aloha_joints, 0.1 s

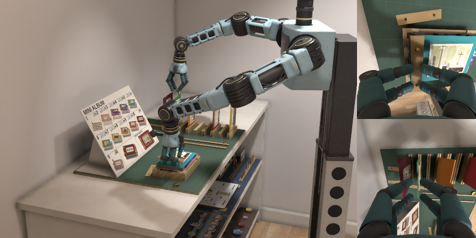R joints 100 51 -123 65 -76 65 27, 574 -427 1040, 10 -3 -99, -95 30 -10, 13, tips 19 -14 131, 19 14 131, -19 15 131, -19 -14 132. L joints 66 26 -91 57 -92 66 -77, 546 153 900, -5 -17 -98, -29 -94 18, 10, tips 19 13 109, 19 -12 109, -19 -13 109, -19 13 109. Torso joints 851. Base. Camera 410 1934 1669, 6 -95 -32, -100 -6 0
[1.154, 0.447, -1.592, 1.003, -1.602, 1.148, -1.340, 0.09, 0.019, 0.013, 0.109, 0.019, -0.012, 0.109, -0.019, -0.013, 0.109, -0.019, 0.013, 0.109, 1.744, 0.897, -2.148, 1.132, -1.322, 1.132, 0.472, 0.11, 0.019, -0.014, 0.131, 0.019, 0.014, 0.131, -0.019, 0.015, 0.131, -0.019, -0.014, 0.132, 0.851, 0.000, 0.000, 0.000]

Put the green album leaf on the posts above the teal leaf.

[1.149, 0.442, -1.593, 0.997, -1.604, 1.144, -1.341, 0.00, 0.019, 0.011, 0.107, 0.019, -0.010, 0.107, -0.019, -0.008, 0.106, -0.019, 0.009, 0.106, 1.745, 0.898, -2.148, 1.133, -1.322, 1.132, 0.472, 0.11, 0.019, -0.014, 0.131, 0.019, 0.014, 0.131, -0.019, 0.015, 0.131, -0.019, -0.014, 0.131, 0.850, 0.000, 0.000, 0.000]
